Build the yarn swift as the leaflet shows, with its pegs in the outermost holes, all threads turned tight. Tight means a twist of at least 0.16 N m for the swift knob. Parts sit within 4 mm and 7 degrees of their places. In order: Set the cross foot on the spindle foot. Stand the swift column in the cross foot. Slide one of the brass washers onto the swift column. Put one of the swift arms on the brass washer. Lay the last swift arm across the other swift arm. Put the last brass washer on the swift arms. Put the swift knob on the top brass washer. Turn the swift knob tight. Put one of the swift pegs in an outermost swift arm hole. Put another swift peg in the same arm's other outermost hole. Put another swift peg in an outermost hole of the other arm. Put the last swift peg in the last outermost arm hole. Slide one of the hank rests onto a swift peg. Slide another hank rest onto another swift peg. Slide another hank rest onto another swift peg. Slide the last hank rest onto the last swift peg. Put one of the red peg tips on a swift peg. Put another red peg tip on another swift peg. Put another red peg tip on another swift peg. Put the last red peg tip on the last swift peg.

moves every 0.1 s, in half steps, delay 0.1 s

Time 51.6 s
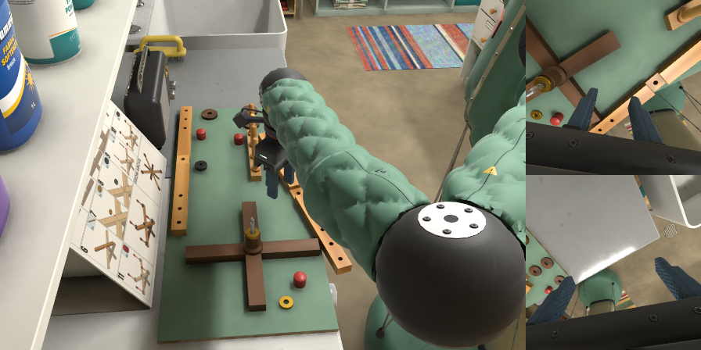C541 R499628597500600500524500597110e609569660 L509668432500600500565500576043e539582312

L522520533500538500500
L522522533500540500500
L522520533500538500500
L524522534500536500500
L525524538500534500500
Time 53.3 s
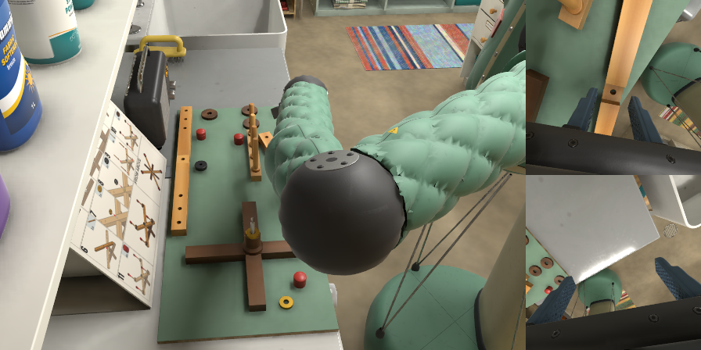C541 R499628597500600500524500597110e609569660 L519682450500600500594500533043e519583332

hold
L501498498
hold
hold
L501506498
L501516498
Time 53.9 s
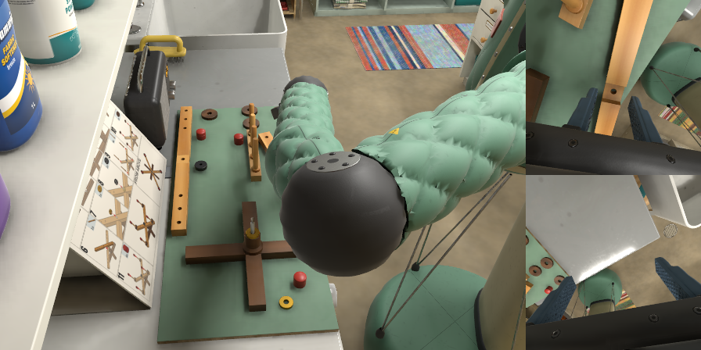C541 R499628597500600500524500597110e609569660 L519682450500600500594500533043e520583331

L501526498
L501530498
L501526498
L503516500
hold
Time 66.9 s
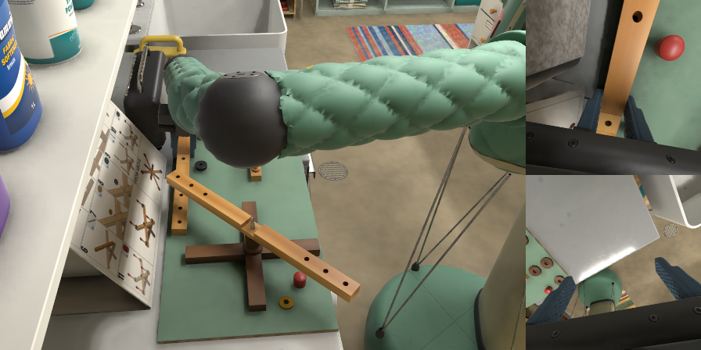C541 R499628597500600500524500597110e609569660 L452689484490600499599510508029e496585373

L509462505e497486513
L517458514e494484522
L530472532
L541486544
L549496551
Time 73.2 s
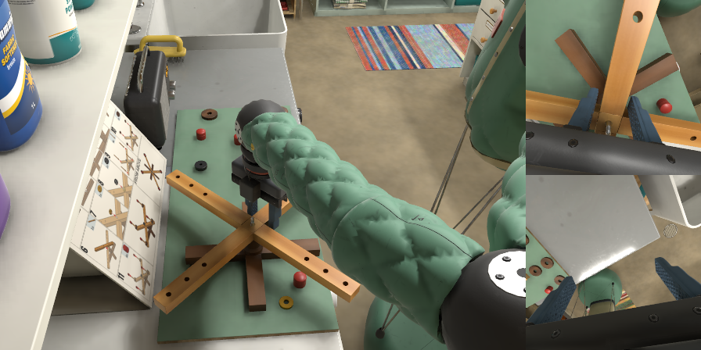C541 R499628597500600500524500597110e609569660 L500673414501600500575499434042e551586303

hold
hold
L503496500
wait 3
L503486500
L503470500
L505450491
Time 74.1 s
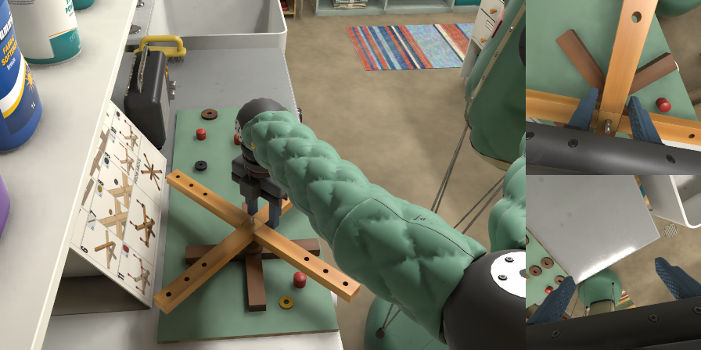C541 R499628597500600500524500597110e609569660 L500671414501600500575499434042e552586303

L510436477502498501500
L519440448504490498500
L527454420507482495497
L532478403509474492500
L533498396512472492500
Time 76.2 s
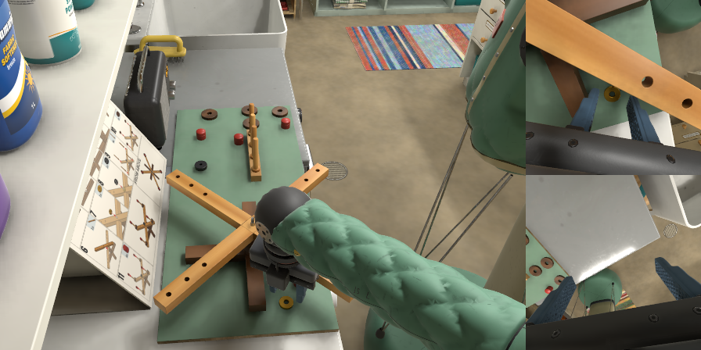C541 R499628597500600500525500597110e609569660 L510684380506599511590500456039e592598286

L502524501
L503516503
hold
hold
hold
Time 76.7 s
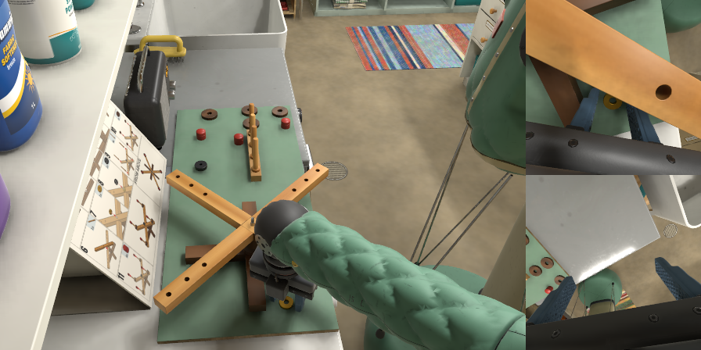C541 R499628597500600500524500597110e609569660 L510690380506599511590500456039e590597286

L502496501500500500461
hold
hold
hold
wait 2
L503486500
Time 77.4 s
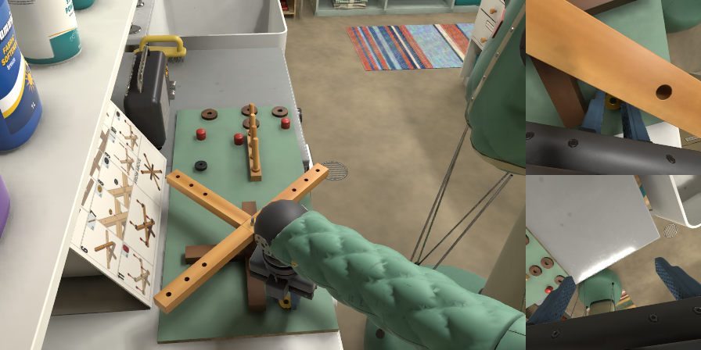C541 R499628597500600500524500597110e609569660 L510690380506599512590500456023e590597286

L503470500
L503446500
L502424501
L502406501
L500392506
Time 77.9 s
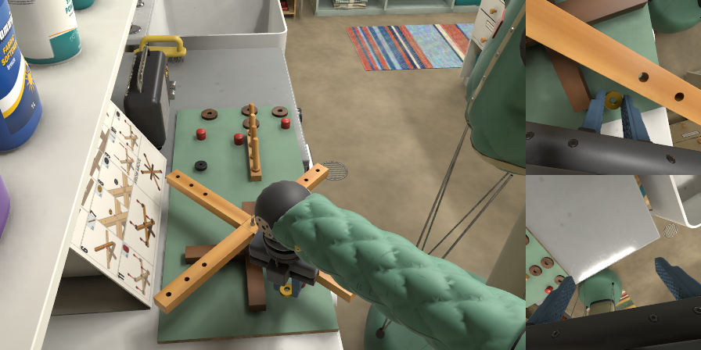C541 R499628597500600500524500597110e609569660 L510678380506599512590500456023e594598285

L493394520500498500500
L484410536500496500500
L471438560500486500500
L461468581500478500500
L458498588500472500500
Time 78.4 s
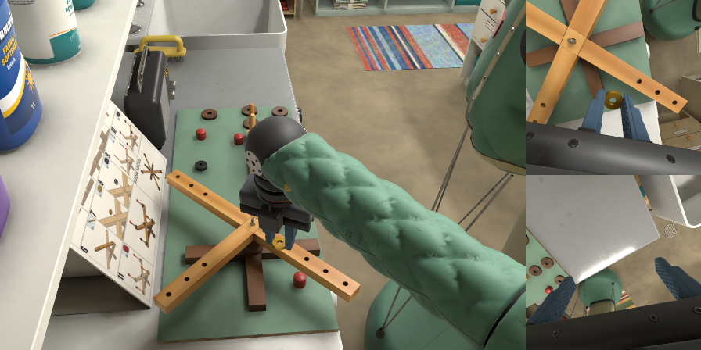C541 R499628597500600500525500597110e609569660 L505656389505599512593500463023e588595286

L460514582500474500500
Re490500496 L468518570502478501500e409472540
L477514554502486501500
L485508535
L493508520500498500500
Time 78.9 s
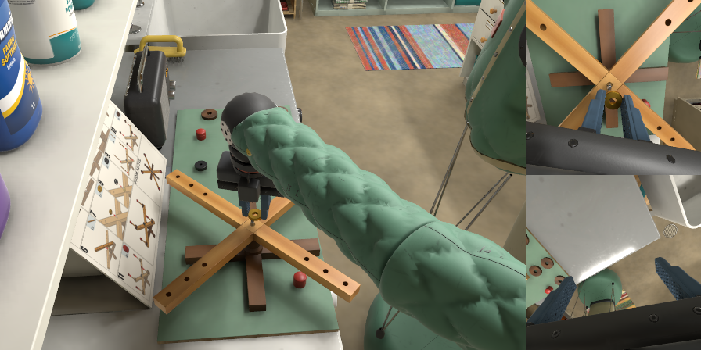C541 R499628597500600500524500597110e609568660 L496660407503599513598500481023e566588295

hold
hold
hold
L503502503
L503508503502500501500
L502514501
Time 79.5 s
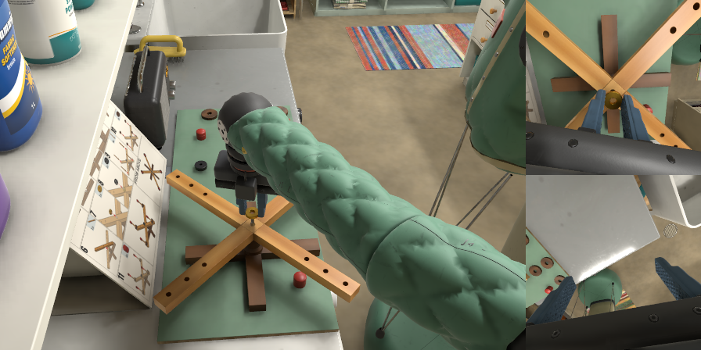C541 R499628597500600500525500597110e609568660 L495662409503599513598500481023e562588297

L503516500
L503518500
L503518500
L502514501
L503508503
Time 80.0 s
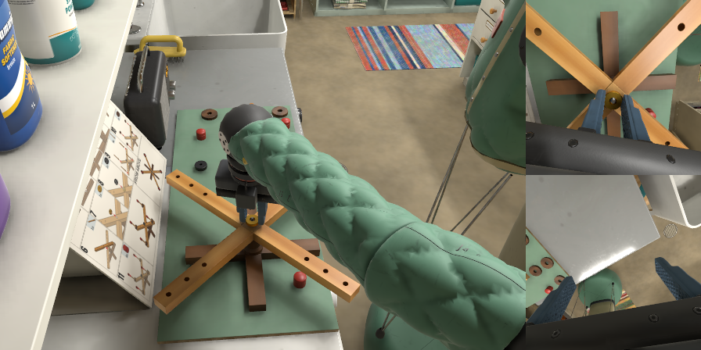C541 R499628597500600500524500597110e609568660 L495667408502599513598500481023e562589297

hold
hold
hold
L502498501500500500515
hold
hold
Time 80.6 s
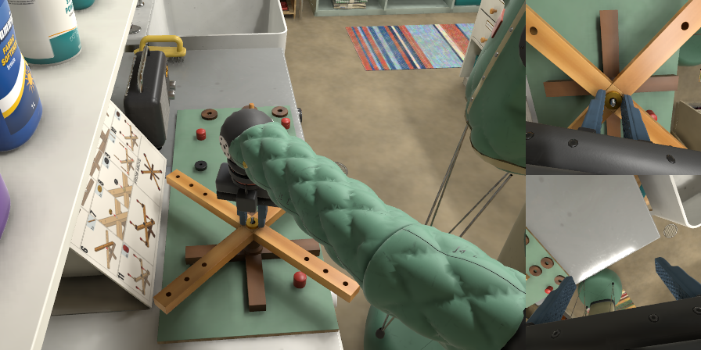C541 R499628597500600500524500597110e609568660 L495668409502599513598500481023e562589297

L503496500
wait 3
L503486500
L501472498
L500454503
L497446513
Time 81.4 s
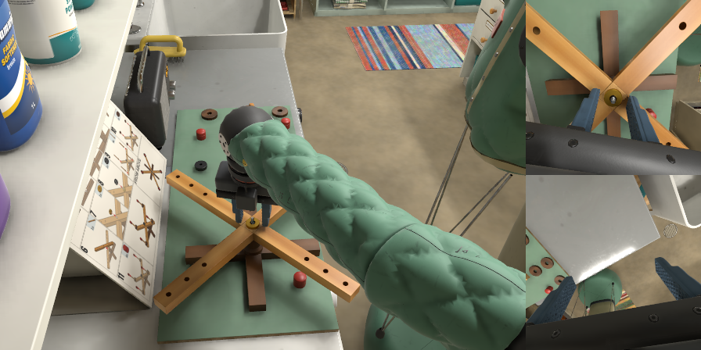C541 R499628597500600500524500597110e609568660 L495667408502599513598500481038e562589297

L484454539497494500500
L472470566497488500500e416466554
L463488587494478500500
L461500590494470500506
L461508593494464500500
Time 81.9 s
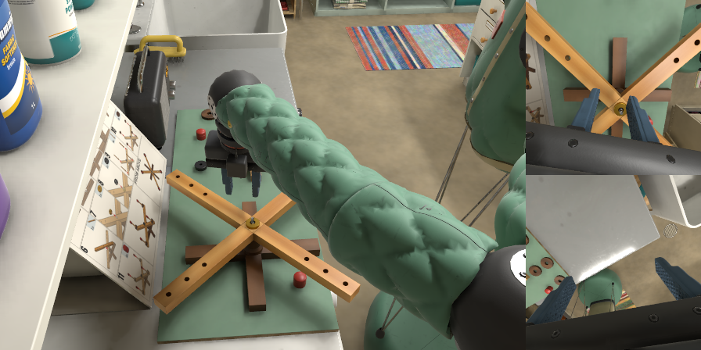C541 R499628597500600500525500597110e609569660 L489657420501599511599500489038e550583305

L462514586494462500500
L464516583494462500500
L464518583494462500500e410488594
L463522587494462500500e412486601
L462526586494462500500e418494603
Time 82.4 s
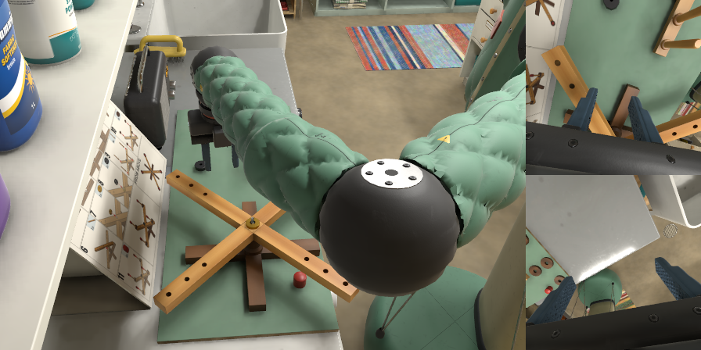C541 R499628597500600500524500597110e609569660 L478661443499600505597500523044e526578325

L463530587496462499500e422504607
L463534585496464499500e429508605
L466542579497472497500
L469548571498482499500
L479550551500490500500
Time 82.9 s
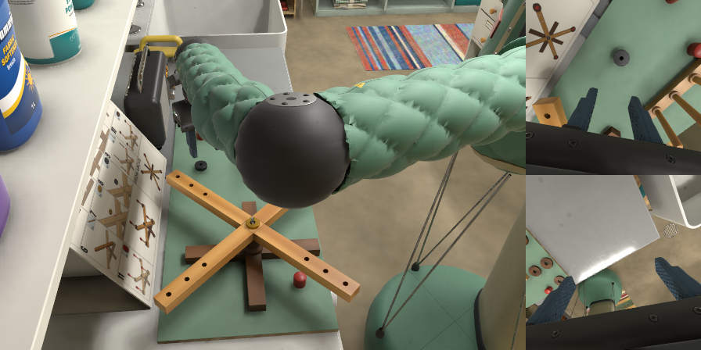C541 R499628597500600500524500597110e609569660 L469669463499600501586500551044e508578350

L487546533
L495534514
L499522504
hold
L500502497
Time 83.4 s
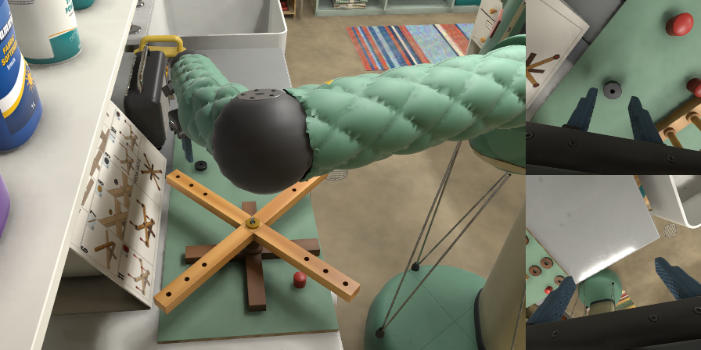C541 R499628597500600500524500597110e609568660 L464681474500600500583500556044e502584360

hold
hold
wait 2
L503496497
L502496494e495498512
Le495498512
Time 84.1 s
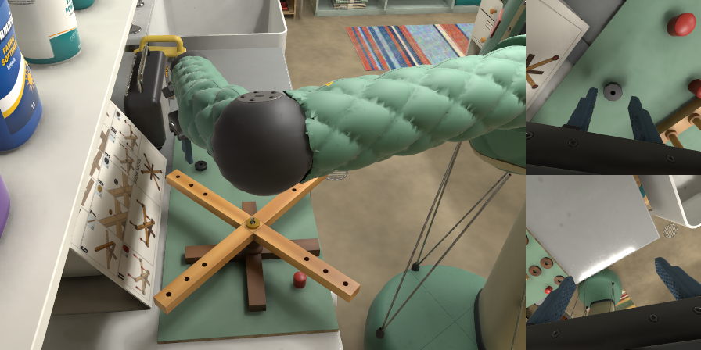C541 R499628597500600500524500597110e609569660 L464682473500600500583500556044e502584360

hold
hold
hold
L503508497
L503516497
L503526497
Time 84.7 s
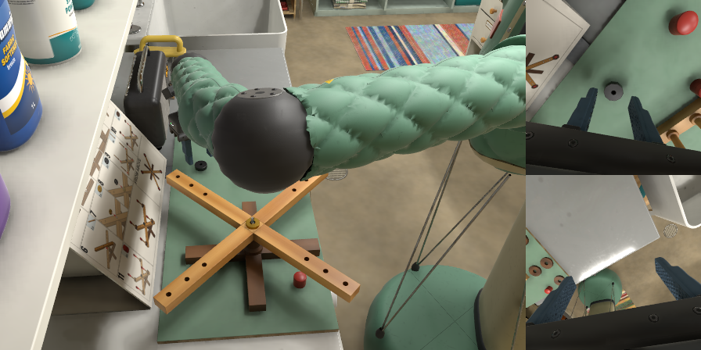C541 R499628597500600500524500597110e609569660 L464683473500600500583500556044e502583360

L501528498
L501526498
L501514498
L501506496
hold
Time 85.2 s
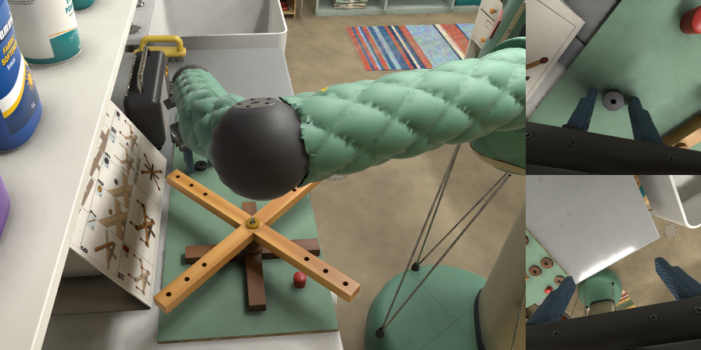C541 R499628597500600500524500597110e609569660 L464689473500600500583500556044e501587361

L501498498
L501496498500500500460
L501498498500500500460
L501498498500500500460
L501498498500500500464
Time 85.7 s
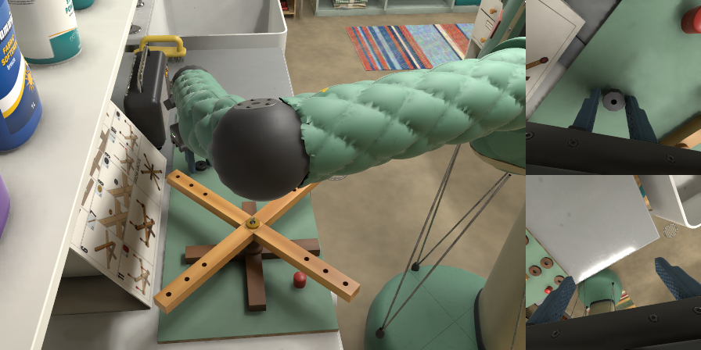C541 R499628597500600500524500597110e609569660 L464690473500600500583500556028e501587361

hold
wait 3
L501486498
L501472498
L503450497e499482504
L505434491e504470495
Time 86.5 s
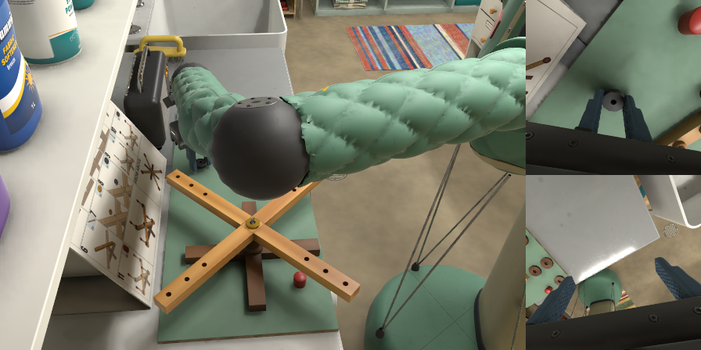C541 R499628597500600500524500597110e609569660 L464688473500600500583500556027e501586360

L512424474500498500500
L524428452500494500500
L532434430500486500500
L538448417500476500500e543484426
L541458411498468499500e547488425
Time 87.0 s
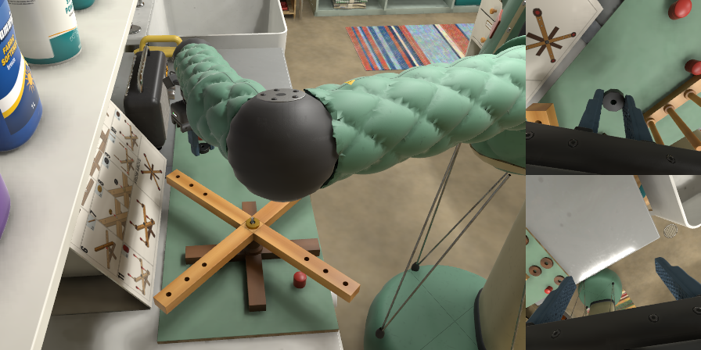C541 R499628597500600500524500597110e609569660 L467671467500600500581500559027e508578349

L541466414498464499500e548494430
L540472415498464499500e552500429
L540474415500464500500e556502430
L540476415500464500500e558504434
L541478414498462499500
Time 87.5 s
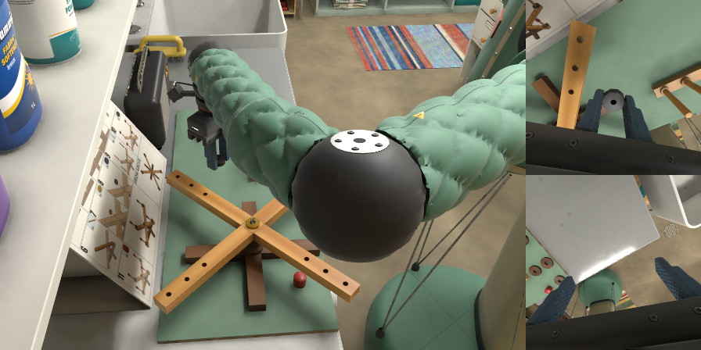C541 R499628597500600500524500597110e609569660 L478661442499600500558500582027e524576327

L540476415500462497500
L541478416501464498500
L541478416500468500500
L539478422498472499500
L531480434498480499500
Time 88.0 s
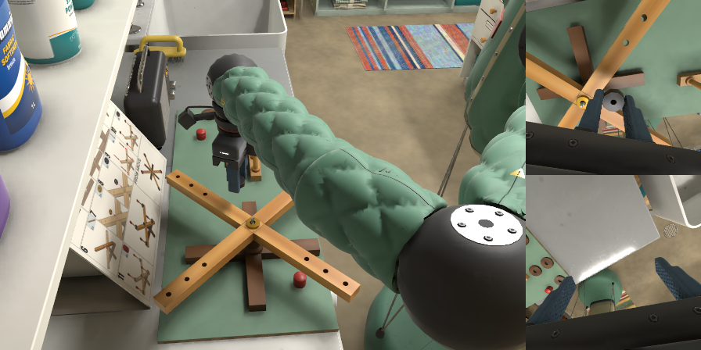C541 R499628597500600500524500597110e609569660 L489656420500600501529499596027e545580308

L525484447500490500500
L519490466
L513492479
L507494492497498500500
hold
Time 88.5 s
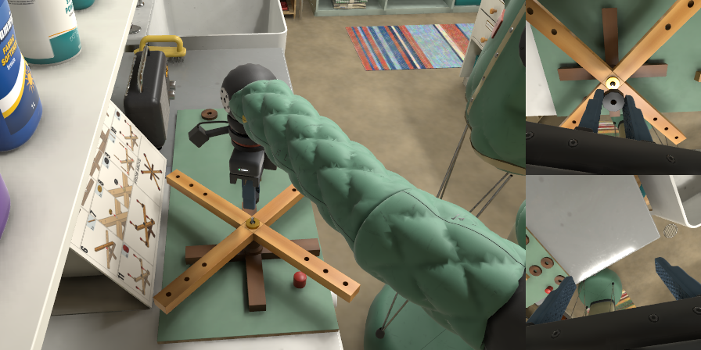C541 R499628597500600500525500597110e609569660 L495653408500600501520499598027e558584299

L502496501500500500500
hold
hold
hold
hold
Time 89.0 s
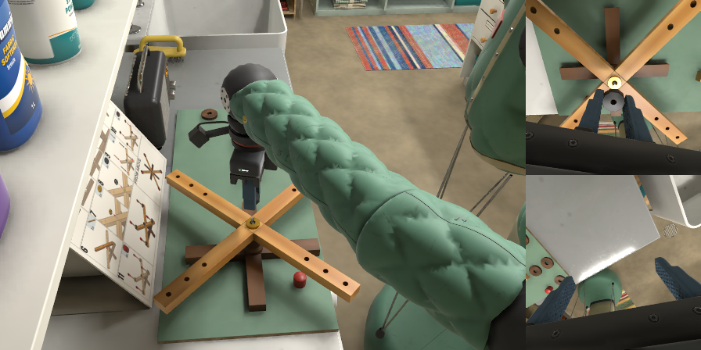C541 R499628597500600500524500597110e609569660 L495653407500600500519500598027e559584299

L503498503
L503498505
hold
hold
hold
L504506501e486490509
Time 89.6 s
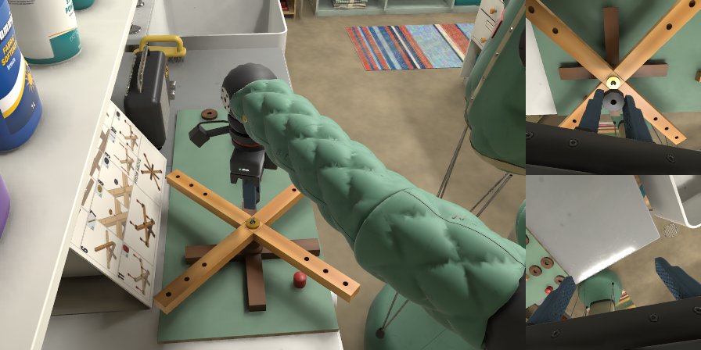C541 R499628597500600500524500597110e609569660 L495653408500600500519500598027e558584299

L504516501
L504524501
L504530501
L503528500
L503526500
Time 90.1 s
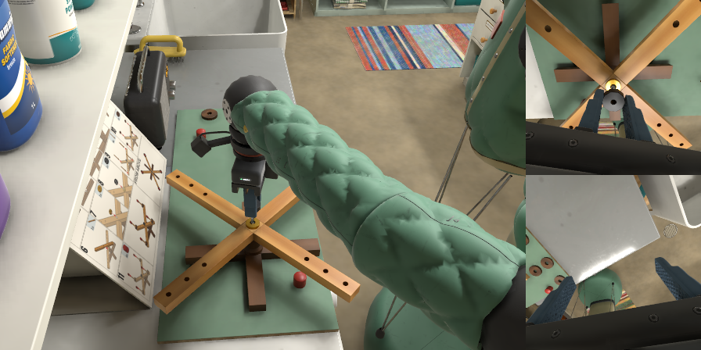C541 R499628597500600500524500597110e609569660 L495659408500600500519500598027e558584299

L503520500
L502518501
L502514501
L504512501
hold
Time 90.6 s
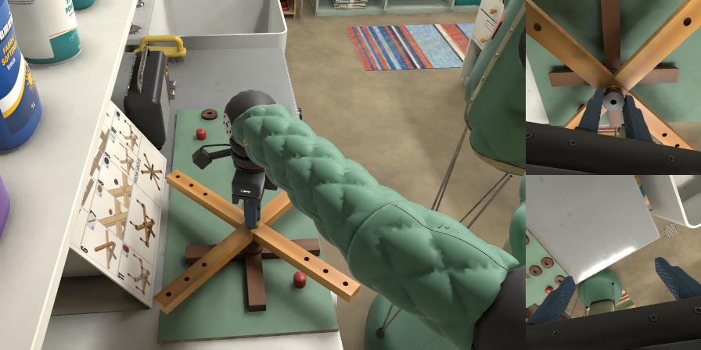C541 R499628597500600500524500597110e609569660 L495665408500600500519500598027e557586300

hold
L502498501
hold
L502498501500506500500
L502498501500542500500
L503500503500582500500e486494507
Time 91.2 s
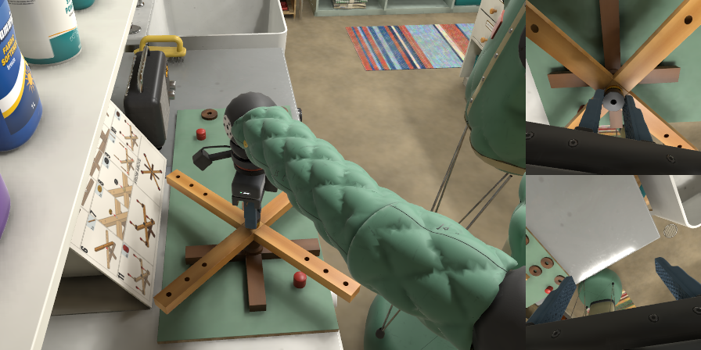C541 R499628597500600500524500597110e609569660 L495665408500600500524500597027e557586300

L503500503500604500500
L503502503500608500500
L503502503500608500500e486500509
L503502503500610500500
L503502503500608500500e486498509
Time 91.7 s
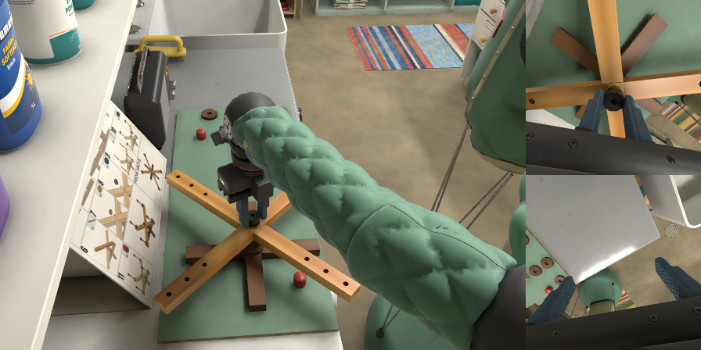C541 R499628597500600500524500597110e609568660 L495665408500600500592500540027e557586300

L503502503500610500500
L505502504500608500500e488494505
Re487504497 L506502502500610500500
L506502502500610500500e489496506
L506502502501610498500
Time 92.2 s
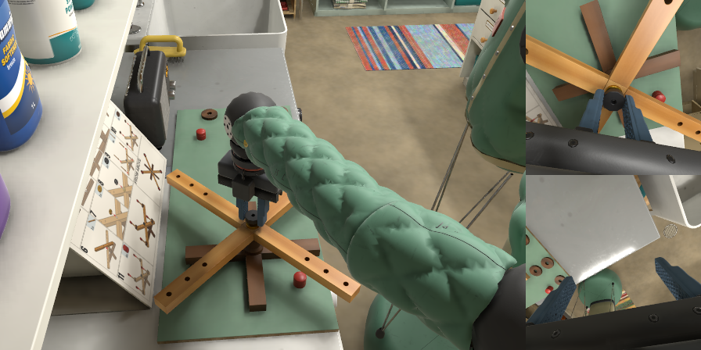C541 R499628597500600500524500597110e609568660 L495665408499600500584500447027e557585300

L503502503500608497500e486492507
L504502501498608499500
L504502501500608500500
L504502501500608500500e488496508
L504502501498608499500
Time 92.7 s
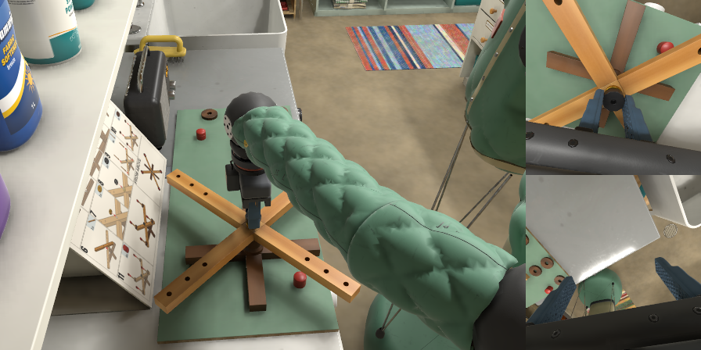C541 R499628597500600500524500597110e609569660 L495665408499600500505500400027e557585300

L504502501498610499500
L504502501501608498500e488496508
L506502500500602500500
L506502500500566500500
L504502498501526498500
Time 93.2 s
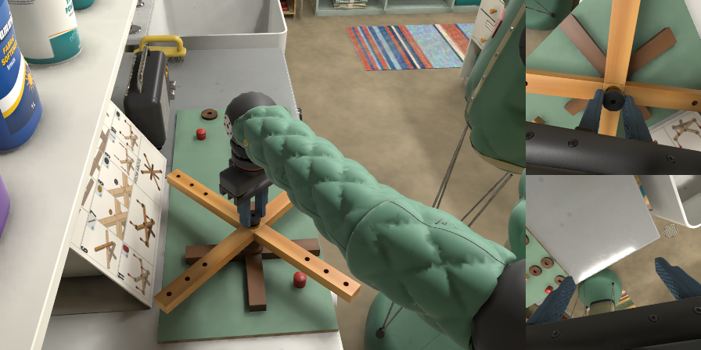C541 R499628597500600500524500597110e609569660 L495665408499600500427499432027e556584300

hold
hold
L503498500500500500500
hold
hold
hold
L503496500
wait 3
L503496500500500500512
hold
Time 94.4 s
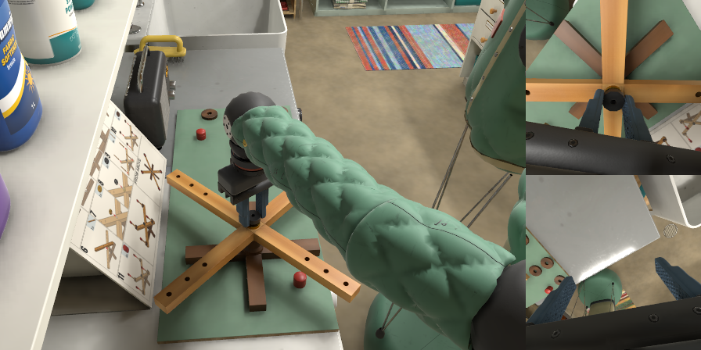C541 R499628597500600500524500597110e609569660 L495665408500600500420500441027e556585300

hold
L502498501
hold
L504498501500472500500
L506500500500428500500
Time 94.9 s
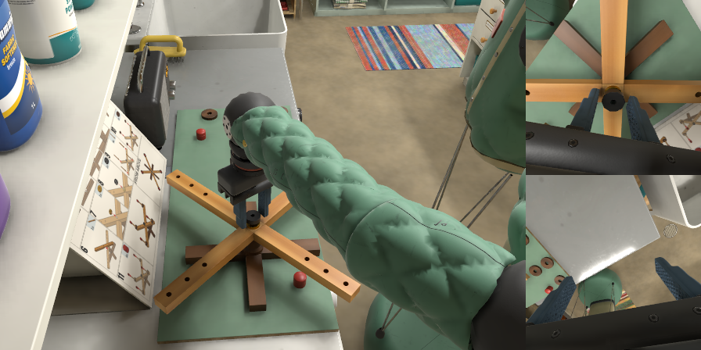C541 R499628597500600500524500597110e609569660 L495666408500600500420500439039e556585300

L506500500500398500500
L503496500500388500500e488496508
L502494501500386500500
L502494501500388500500
L502496501500388500500e486498509
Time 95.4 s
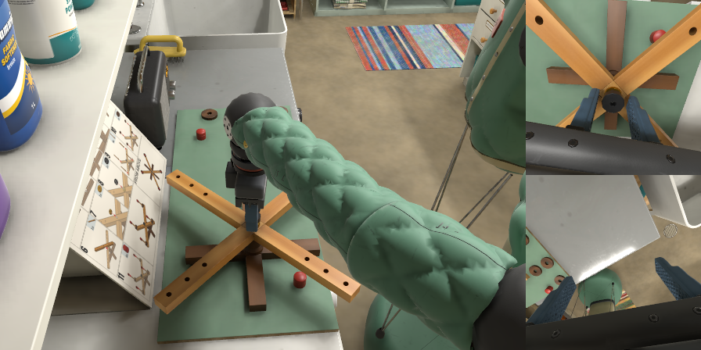C541 R499628597500600500524500597110e609569660 L495666408500600500500500400039e557585300

L503496500500388500500
L502496501499388502500
L504496501500388500500e488494508
L504498501500390500500
L502496501500388500500
